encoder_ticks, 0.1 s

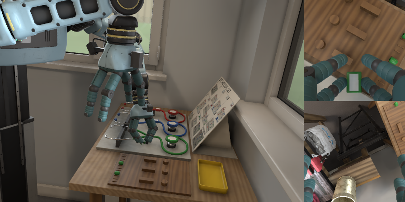R joints 81 17 -67 75 -104 107 144, 535 -68 334, 0 0 -100, 0 100 0, 112, tips 19 -66 131, 19 66 131, -19 66 131, -19 -66 131. L joints 24 74 -61 119 -131 45 -71, 405 255 84, 34 -22 -91, -55 -84 0, 17, tips 19 17 131, 19 -17 131, -19 -18 131, -19 17 131. Torso joints 844. Base. Camera 868 -474 522, -49 81 -31, 83 54 9
2974,2238,1289,2897,864,3271,3687,112,19,-66,131,19,66,131,-19,66,131,-19,-66,131,2319,2886,1353,3408,552,2560,1245,17,19,17,131,19,-17,131,-19,-18,131,-19,17,131,844,0,0,2048

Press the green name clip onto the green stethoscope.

2974,2237,1288,2896,864,3271,3687,112,19,-66,131,19,66,131,-19,66,131,-19,-66,131,2280,2923,1371,3427,475,2557,1431,18,19,16,131,19,-17,131,-19,-13,130,-19,13,130,844,0,0,2048
